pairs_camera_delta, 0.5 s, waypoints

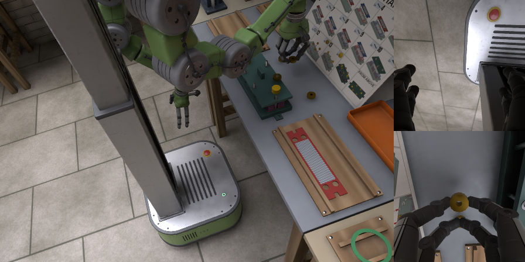R 330 -267 1083, 14 61 78, -95 30 -7, 19, tips 19 -18 146, 18 18 146, -18 5 145, -18 -5 145. L -86 -85 1454, -12 57 81, 30 80 -52, 126, tips 18 74 147, 18 -74 147, -18 -74 147, -18 74 147. Base. Camera 1601, -15 -60 -78

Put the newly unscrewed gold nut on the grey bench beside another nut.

R: position x=+6 y=+28 z=+38 rotation rx=+0.3 ry=+0.0 rz=-0.6 grip=-15 thumb thumb_x=+0 thumb_y=+26 thumb_z=-13 index index_x=+0 index_y=-36 index_z=-21 middle middle_x=+0 middle_y=-32 middle_z=-23 ring ring_x=+0 ring_y=+33 ring_z=-23 | L: position x=+0 y=+0 z=+0 | base forward=+0 left=+0 turn_left=+0.0
